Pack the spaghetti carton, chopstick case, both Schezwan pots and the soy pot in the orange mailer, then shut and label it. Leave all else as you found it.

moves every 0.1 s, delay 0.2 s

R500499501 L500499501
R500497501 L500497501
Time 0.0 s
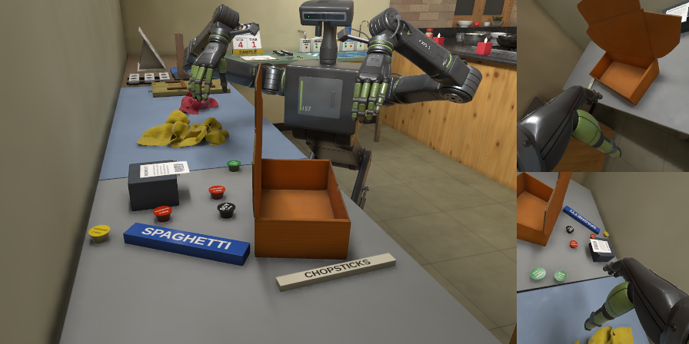C524 R467568529500600500457500410096t515488623i521606624m504606625r487607622l472604602e442556609 L564569485501600500543500590096t515512623i521394624m504394625r487393622l472396602e639559521

R500494501e500495500 L500494501e500495500
R501488501e500489500 L500488501e500489500
R501483501e500484500 L500483501e500484500
R500479501e500481500 L500479501e500481500
R500475501e501478499 L500475501e499478500
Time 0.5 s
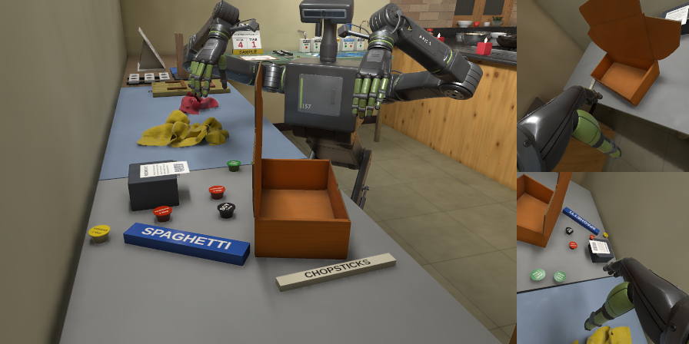C524 R467564529500600500457500410096t515488623i521606624m504606625r487607622l472604602e442554608 L564565485501600500543500590096t515512623i521394624m504394625r487393622l472396602e639556521

R500474501e501478499 L500474501e498478500
R501477501e501480499 L501477501e499480500
R501481501e500482500 L501480501e500482500
R500483501e499483500 L501482501e501483500
R500481502e499481500 L500481502e500481500
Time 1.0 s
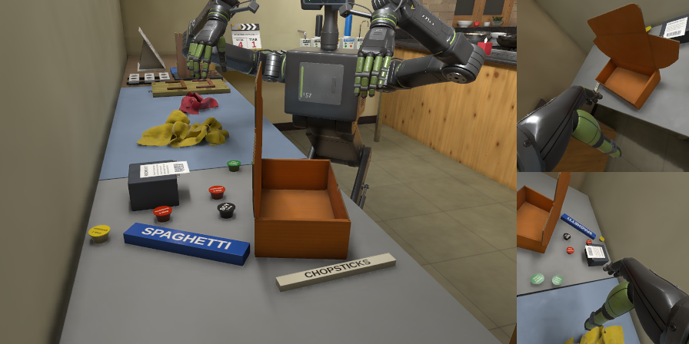C524 R467552529500600500457500410096t515488623i521606624m504606625r487607622l472604602e443542608 L564553485501600500543500590096t515512623i521394624m504394625r487393622l472396602e639545521

R500478502e500480500 L500479502e500480500
R500478501e500480500 L500479501e500480500
R501479501e500480499 L501478501e499480500
R501480501e500480500 L501479501e500480500
R500479501e500480500 L500479501e499481500
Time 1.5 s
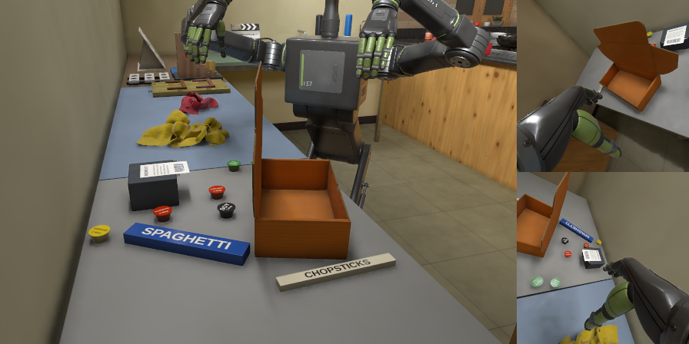C524 R467541529500600500457500410096t515488623i521606624m504606625r487607622l472604602e443532608 L564542485501600500543500590096t515512623i521394624m504394625r487393622l472396602e639534521

R500479501e500481500 L500480501e499481499
R501479501e500480499 L500479501e500480500
R501479501e500480499 L501479501e500480500
R500479502e500481500 L501479502e500480500
R500480502e500481500 L500480502e500481500
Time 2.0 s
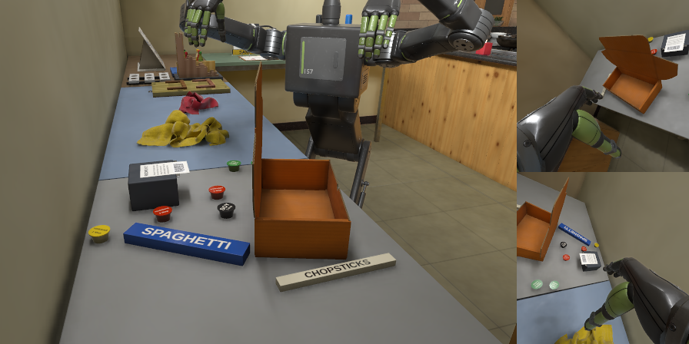C524 R467530529500600500457500410096t515488623i521606624m504606625r487607622l472604602e443520608 L564531485501600500543500590096t515512623i521394624m504394625r487393622l472396602e639523521

R500480501e500481500 L500479501e499481499
R500479501e500480499 L500478501e499480499
R500478501e500479499 L500478501e500479500
R501479502e500480500 L500480501e500480500
R501483502e499483500 L501483502e501483500
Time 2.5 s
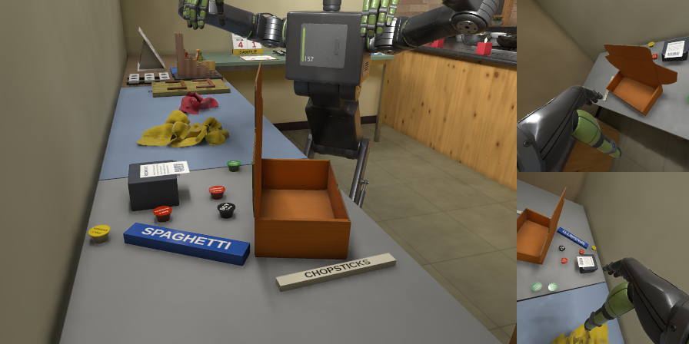C524 R467519529500600500457500410096t515488623i521606624m504606625r487607622l472604602e443510608 L564520485501600500543500590096t515512623i521394624m504394625r487393622l472396602e639513521

R500489501e498487500 L501488502e502487500
R500494501 L500494501
hold
hold
hold
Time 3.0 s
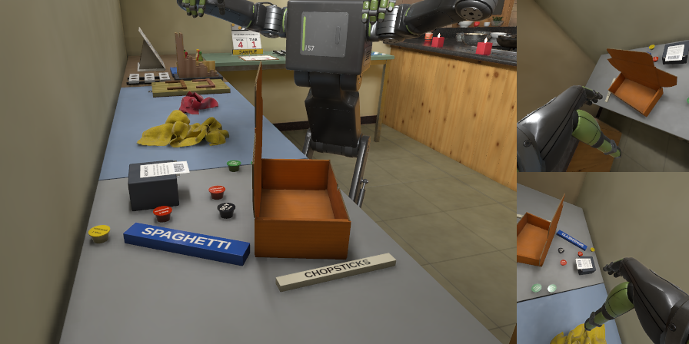C524 R467513529500600500457500410096t515488623i521606624m504606625r487607622l472604602e442501609 L564514485501600500543500590096t515512623i521394624m504394625r487393622l472396602e640504521

hold
hold
B502503498
B505510495
B511519490
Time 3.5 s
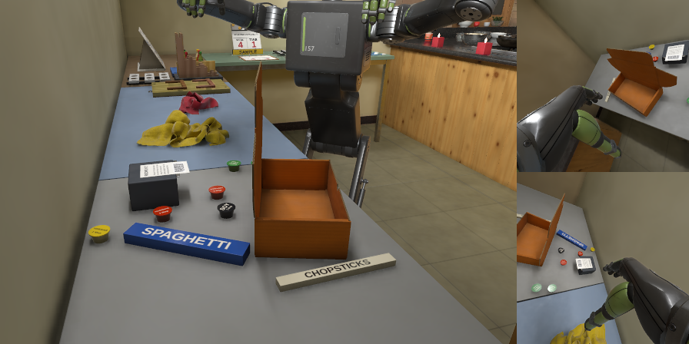C524 R467513529500600500457500410096t515488623i521606624m504606625r487607622l472604602e442502609 L564514485501600500543500590096t515512623i521394624m504394625r487393622l472396602e639505521

B516528485
L505501496 B521536480
B525543476
B528548473
B531553471
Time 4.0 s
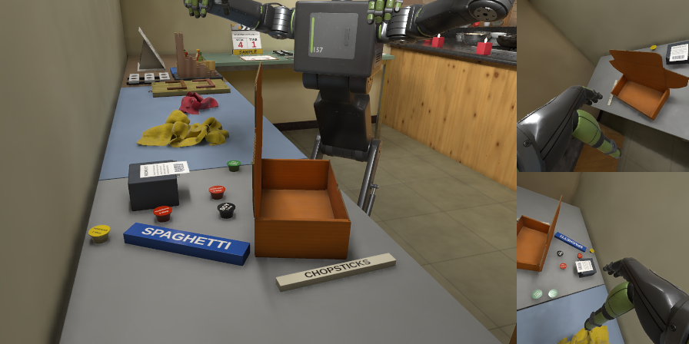C524 R471513521500600500452500412096t515488623i521606624m504606625r487607622l472604602e450502602 L566514472501600500548500588096t515512623i521394624m504394625r487393622l472396602e642505506

B533556469
B534557468
B535558467
B534557468
B532555470
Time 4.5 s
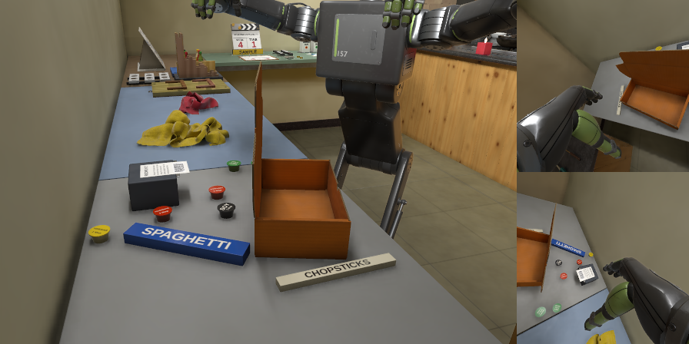C524 R478513503500600500442500419096t515488623i521606624m504606625r487607622l472604602e466502588 L566514443501600500558500582096t515512623i521394624m504394625r487393622l472396602e646505470

B530551472
B527547474
B523540477
B519533481
B514525486
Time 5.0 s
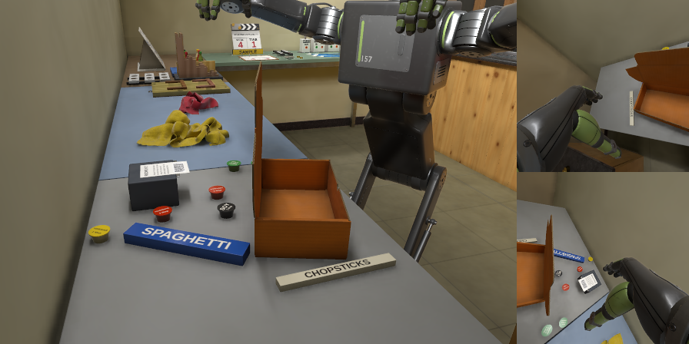C524 R483513485500600500433500425096t515488623i521606624m504606625r487607622l472604602e480502571 L565514416500600500566500575096t515512623i521394624m504394625r487393622l472396602e647504434

B509517491
B504507496
B505506497
B513513492
B523525484
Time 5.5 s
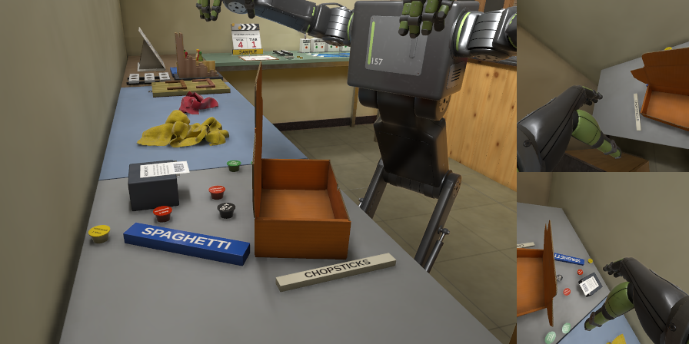C524 R484513480500600500431500428096t515488623i521606624m504606625r487607622l472604602e485502564 L563514407500600500569500572096t515512623i521394624m504394625r487393622l472396602e645504419

B532534478
B537541475
B539543475
B537540476
B532533479
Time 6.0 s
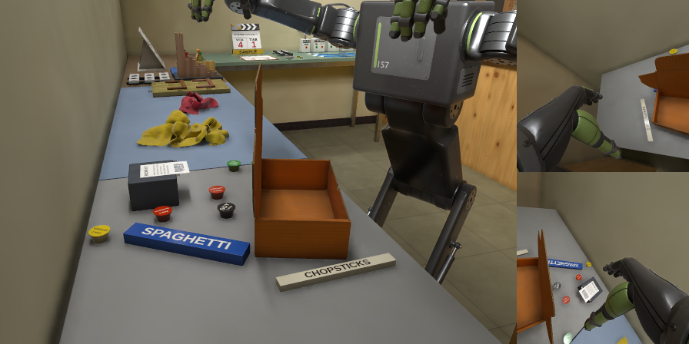C524 R481513466500600500426500433096t515488623i521606624m504606625r487607622l472604602e488501551 L555514388500600500574500567096t515512623i521394624m504394625r487393622l472396602e639505397

B523525483
B513514490
hold
hold
hold
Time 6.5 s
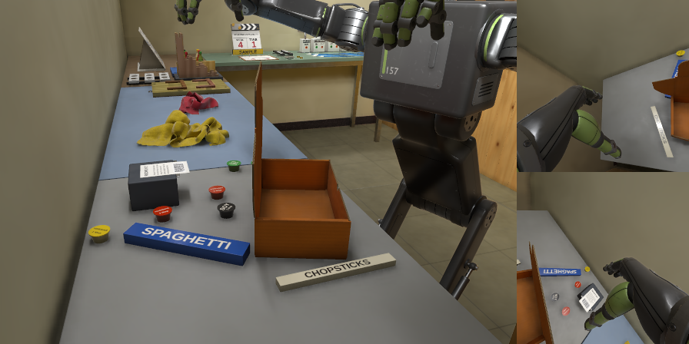C524 R477513455500600500422500438096t515488623i521606624m504606625r487607622l472604602e490502539 L546514373501600500578500562096t515512623i521394624m504394625r487393622l472396602e629504373

hold
hold
hold
hold
hold
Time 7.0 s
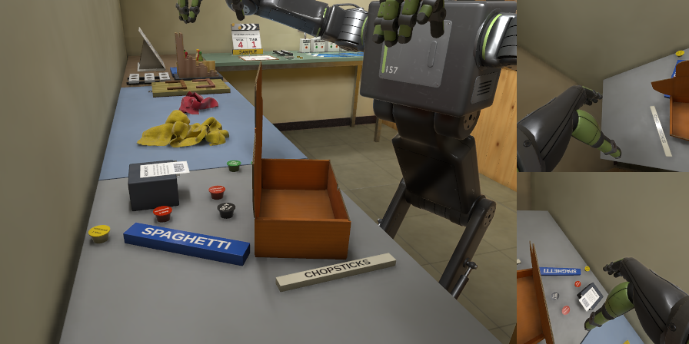C524 R478513456500600500422500438096t515488623i521606624m504606625r487607622l472604602e490502538 L546514374501600500578500563096t515512623i521394624m504394625r487393622l472396602e630505374

hold
hold
hold
R502501498499500498500
R505503495497500496500
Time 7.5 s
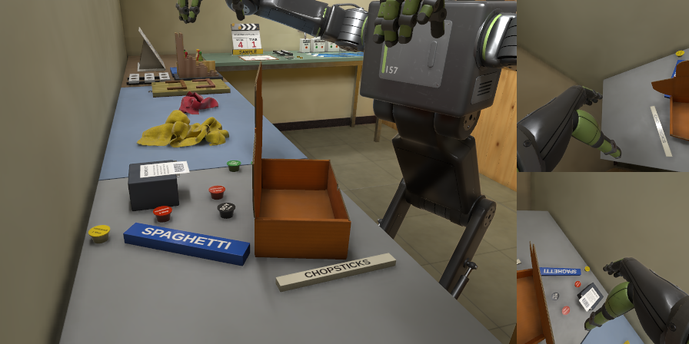C524 R478513456500600500422500438096t515488623i521606624m504606625r487607622l472604602e490502538 L546514374500600500578500563096t515512623i521394624m504394625r487393622l472396602e630504373

R509504492494500493500e499503502
R513505490491501489500e499503504
R517506488489501485500e499505504
R521506485488502481500e498508503
R525505482486503477500e498508504
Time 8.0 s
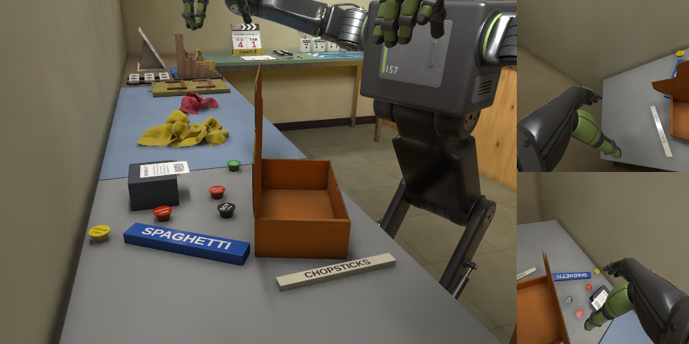C524 R482515451514599490422504438096t515488623i521606624m504606625r487607622l472604602e490503539 L546514374500600500578500563096t515512623i521394624m504394625r487393622l472396602e630504373

R528501481484504472500e498509506
R530498482484506467500e498511507
R531491482484509462500e498512508
R529485483484511457500e498512508
R524478485485512452500e499512511 L501499501
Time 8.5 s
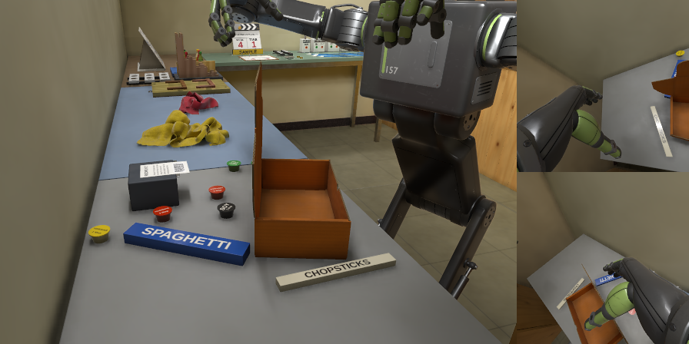C524 R498516439557573462425527440096t515488623i521606624m504606625r487607622l472604602e489507542 L546514374501600500578500563096t515512623i521394624m504394625r487393622l472396602e630505373

R516473488487514446500e499513511
R505469491489515442500e500513513
R492467493490517438500e500514513
R478470496492518434500e500516511
R464474499494517431500e501513513
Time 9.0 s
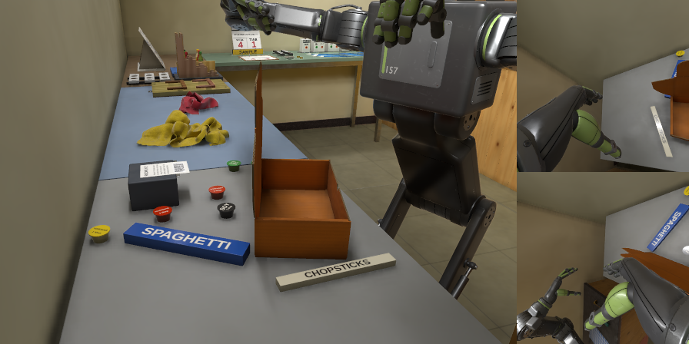C524 R507499431574489434461573444096t515488623i521606624m504606625r487607622l472604602e488513548 L546514374500600500578500563096t515512623i521394624m504394625r487393622l472396602e630505373

R451486503495517429500e502511514
R441499507496518428500e502512512
R434514512496519427500
R433530517496519427500
R435545522495520428500
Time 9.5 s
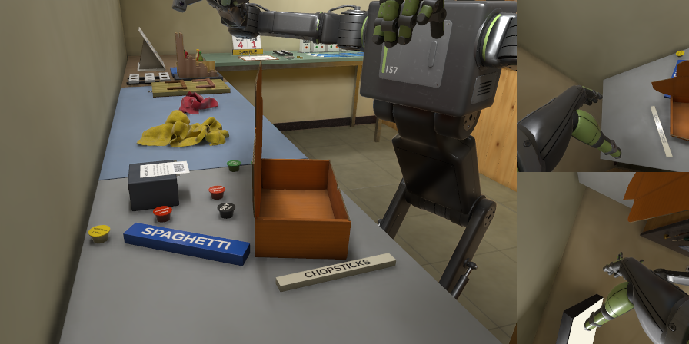C524 R479490431484434426542563435096t515488623i521606624m504606625r487607622l472604602e489520555 L546514374500600500578500563096t515512623i521394624m504394625r487393622l472396602e630504373

R442559527495522430500
R453569532495524433500
R465576536495526436500e504507511
R478578540496527441500e505505513
R489575542496528445500e505505512
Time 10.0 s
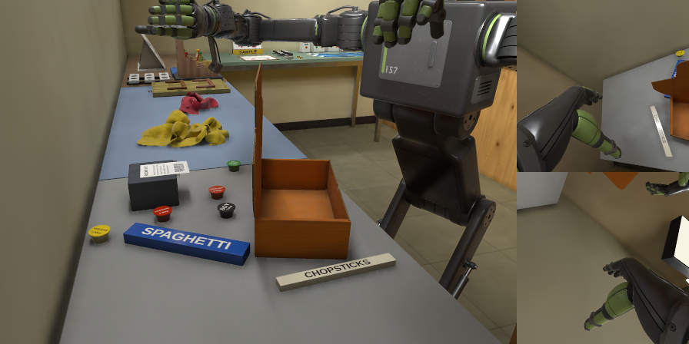C524 R444523447411509456542485411096t515488623i521606624m504606625r487607622l472604602e492527563 L546514374501600500578500563096t515512623i521394624m504394625r487393622l472396602e630505373

R498570542497528449500e504504509
R504560539497527455500
R507549535496526461500
R509540532496524466500
R511533527497522471500
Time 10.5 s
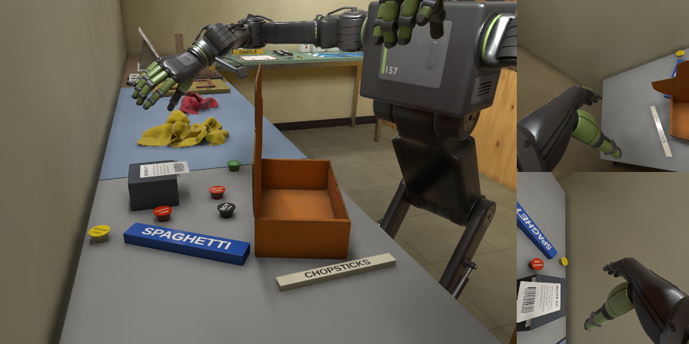C524 R442564470445583492468470410096t515488623i521606624m504606625r487607622l472604602e494530570 L546514374501600500578500563096t515512623i521394624m504394625r487393622l472396602e630505373

R511526523498519475500
R511520520499516479500
R511515516500513484500
R509511511500510488500
R506506507500507492500
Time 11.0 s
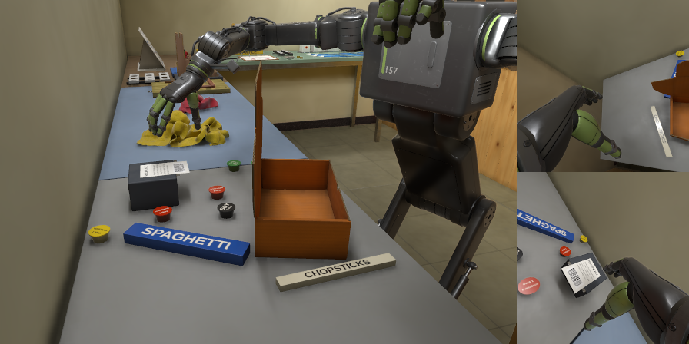C524 R449581484490599500428493431096t515488623i521606624m504606625r487607622l472604602e496531573 L546514374501600500578500563096t515512623i521394624m504394625r487393622l472396602e630505373

R504502504500504496500
hold
hold
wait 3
R501498500
hold
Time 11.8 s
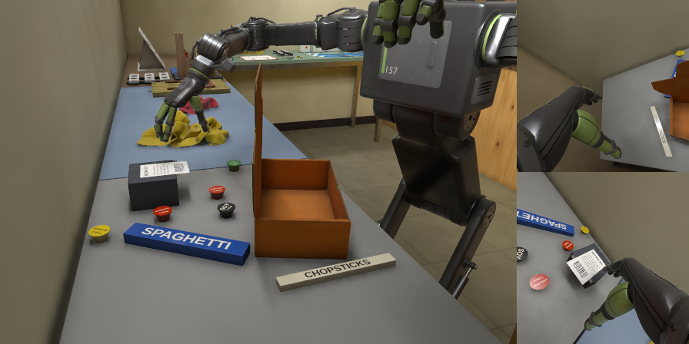C524 R452584486500600500422500438096t515488623i521606624m504606625r487607622l472604602e497532574 L546514374501600500578500563096t515512623i521394624m504394625r487393622l472396602e629505373

R502498500
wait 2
R503500496500495500500t500508501i500493501m500492500r500492500l500494503
R507502490500490499500t500512501i500488501m500488500r500488500l500491505
R511504481500483499500t500513501i500486501m500488500r500488500
R515506474500476499500t500512500i500489500m500488500r500488500l501494503
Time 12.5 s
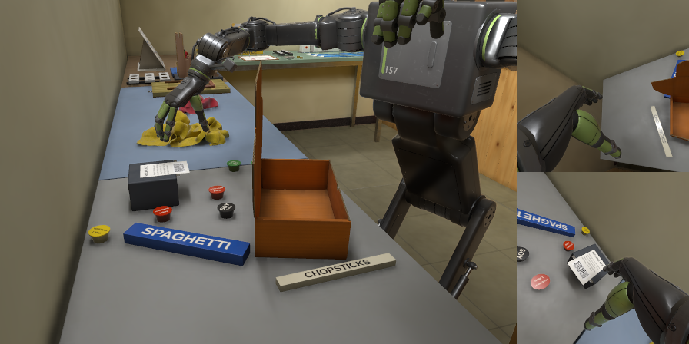C524 R452584486500600500423500436096t515490624i521604625m504605625r488605622l472603603e497532574 L546514374501600500578500563096t515512623i521394624m504394625r487393622l472396602e629505373

R519509470500472499500t500505500i500498500m500498500r500494500l501494502
R521511468500471500500t500517500i500492500m500495500r500494500l501494502
R522512467500470500500t500505500i500499500m500499500
R521512467499470500500t501516499i500492500m500494500r500498500l500498501e491508470
R520514467499470500500t500494500i500501500m500497500e492509467
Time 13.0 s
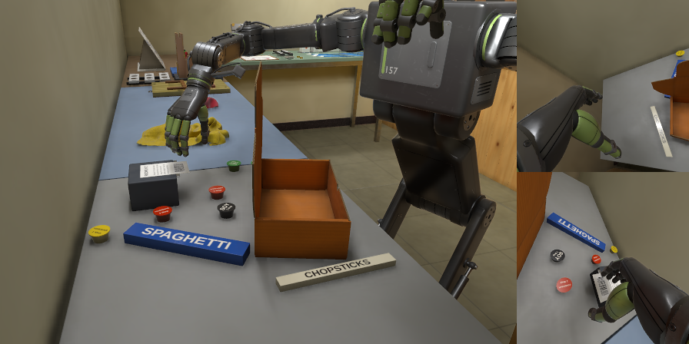C524 R460589472502600502458502409068t515507625i521589626m504591625r488589622l473591608e493535565 L546514374501600500578500563096t515512623i521394624m504394625r487393622l472396602e629505373

R518515467499470500500
R520517466499469500500
R523517466498470500500
R526518469498474501500
R524517473499479502500
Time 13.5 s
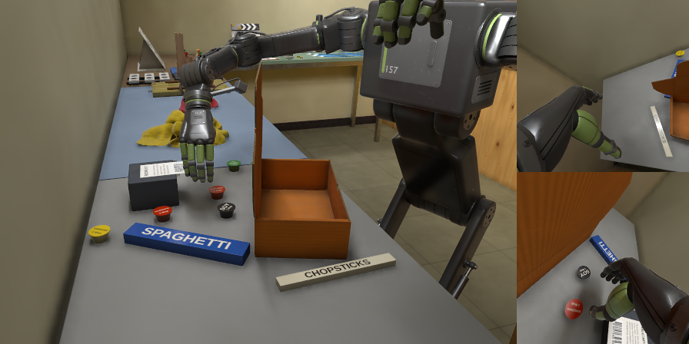C524 R471597453502600502514501401063t515508625i521586626m504586625r488587622l473589609e489541546 L546514374501600500578500563096t515512623i521394624m504394625r487393622l472396602e630504373

R516516483499486502500
R508513492499493501500
R503507499
hold
hold
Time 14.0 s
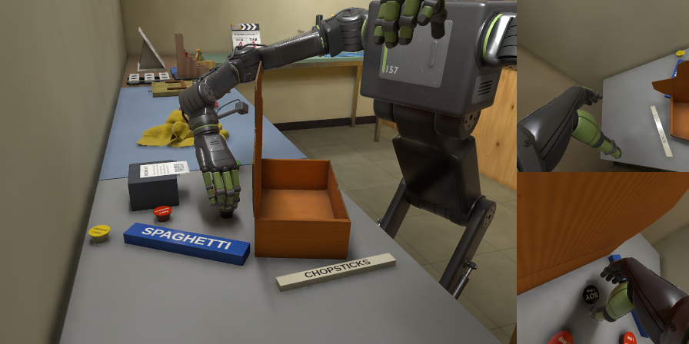C524 R481607440500600500546500411064t515507625i521587626m504586625r488587622l473589609e490548531 L546514373500600500578500563096t515512623i521394624m504394625r487393622l472396602e630504373

hold
R500499501
hold
R501499502t500502500i500499500m500499500r500497500l500497500
R501499504t501513500i500494500m500496500
R502499506t500504500i500499500m500499500
R502500506t501515498i500492499m500495499e499498504
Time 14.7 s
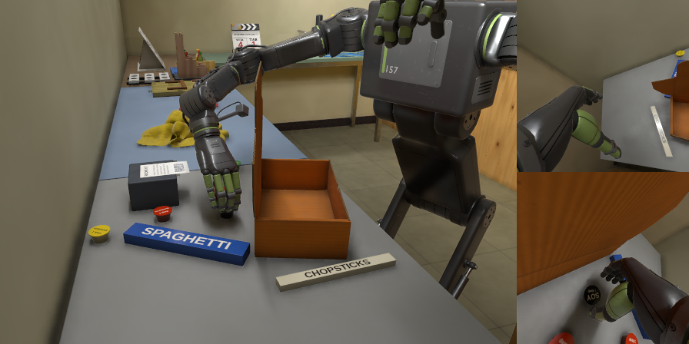C524 R481608441500600500546500411064t515507625i521586626m504586625r488586622l473588610e490549531 L546514374500600500578500563096t515512623i521394624m504394625r487393622l472396602e630504373

R502501505t499495500i500501500m500499500e499498502
R501502503i500501500
R501504502m500502500
R501505501m500501500
R500504501
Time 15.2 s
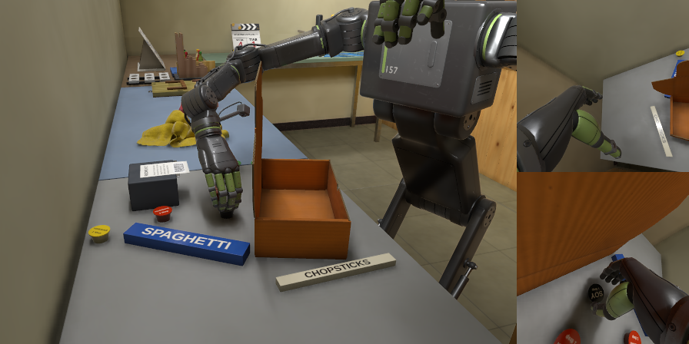C524 R481608443500600500546500411054t515514625i521583626m504582625r488584622l473586609e490548534 L546514374500600500578500563096t515512623i521394624m504394625r487393622l472396602e630504373

R500504501
R501504501
R501504501
R501504501
R501504500
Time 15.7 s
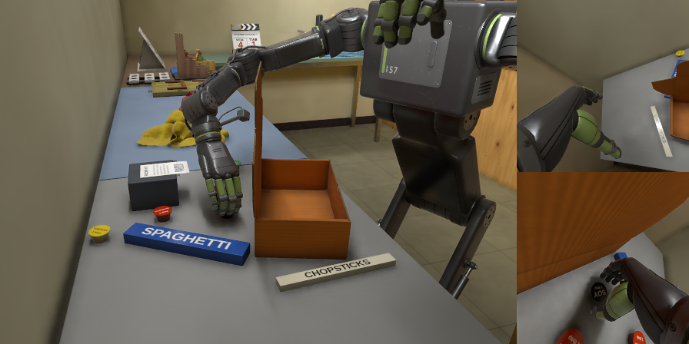C524 R481611443500600500546500411058t514510625i521583626m504583625r488584622l473586609e491550533 L546514374500600500578500563096t515512623i521394624m504394625r487393622l472396602e630504373

R500504500
R500504501
R501504501
R501504500
R501504500
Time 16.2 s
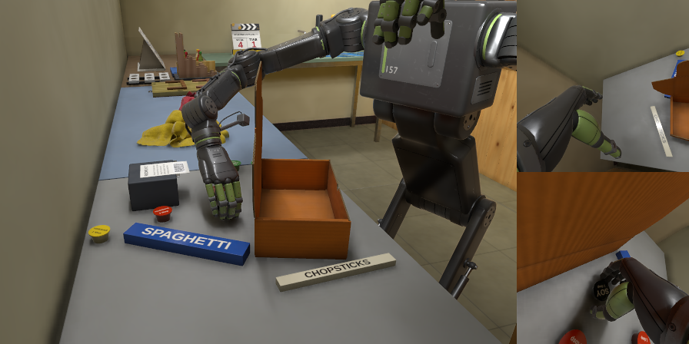C524 R481614443500600500546500411058t514510625i521583626m504583625r488584622l473586609e491551533 L546514374500600500578500563096t515512623i521394624m504394625r487393622l472396602e630504373

R501504501
R501504501
R501499501
hold
R500499501
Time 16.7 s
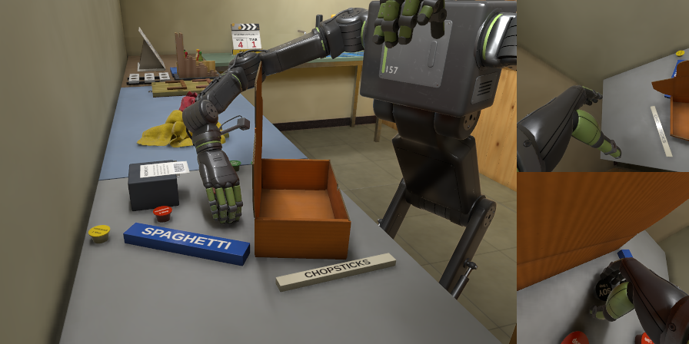C524 R481616443500600500546500411059t515510625i521583626m504583625r488584622l473586609e491552532 L546514374500600500578500563096t515512623i521394624m504394625r487393622l472396602e630504373

hold
hold
hold
R501496501t501503499i500497500m500497500r500496500l500497500
R501494500t500504500i500495500m500495500r500495500l500496500
Rt500505500m500495500r500495500l500496500
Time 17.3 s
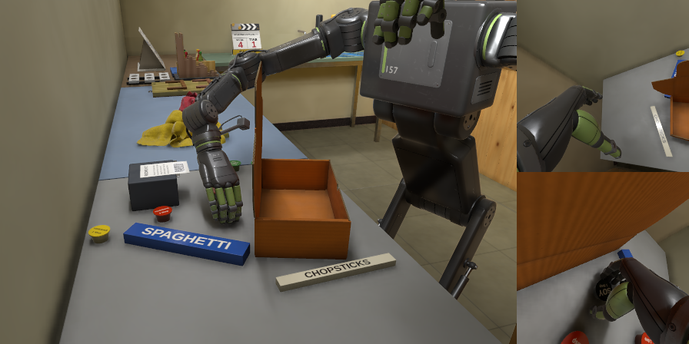C524 R481616443500600500546500411058t515510625i521583626m504583625r488584622l473586609e491552532 L546514374501600500578500563096t515512623i521394624m504394625r487393622l472396602e630504373

Rt500505500i500495500m500495500r500495500l500496500
Rt500504500i500495500m500495500r500495500l500496500
Rt500504500i500495500m500495500r500495500l500496500
Rt500504500i500494500m500495500r500495500l500496500
Rt500504500i500494500m500495500r500495500l500496500
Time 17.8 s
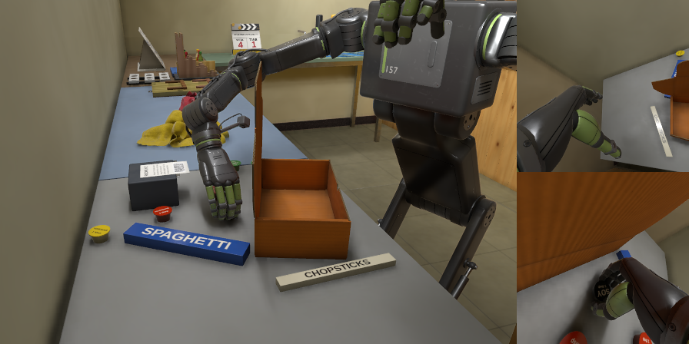C524 R481615443500600500546500411044t515517624i521576626m504575625r488576622l473579609e491552532 L546514374500600500578500563096t515512623i521394624m504394625r487393622l472396602e630504373

Rt500504500i500494500m500495500r500495500l500496500
Rt500504500i500494500m500495500r500495500l500496500
Rt500505500i500494500m500495500r500495500l500496500
Rt500500499i500499500m500495500r500495500l500496500
Rt500503499i500497499m500500499r500494500l500491500
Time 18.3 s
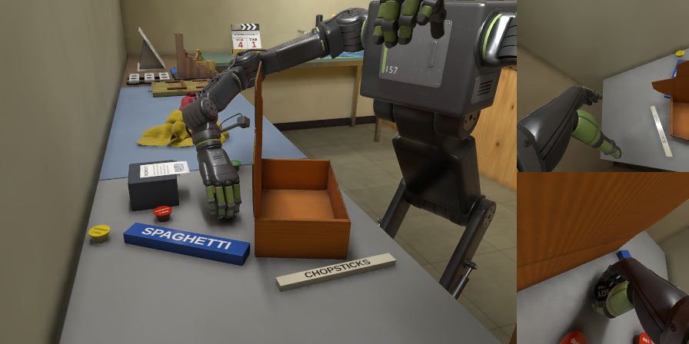C524 R481615443500600500546500411031t515521625i521567626m504567625r488567622l473572609e491552532 L546514374500600500578500563096t515512623i521394624m504394625r487393622l472396602e630504373

Rt501509498i500495498m500500499
Rt501514498i500493498m500499499
hold
Rm500497499
Ri499493498m500496499
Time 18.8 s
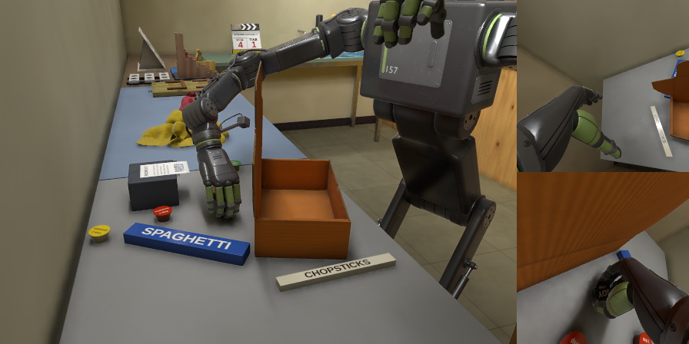C524 R481615443500600500546500411028t515524624i521567625m504568625r488561622l473563609e491552532 L546514374500600500578500563096t515512623i521394624m504394625r487393622l472396602e630504373

hold
hold
hold
R501499502
hold
hold
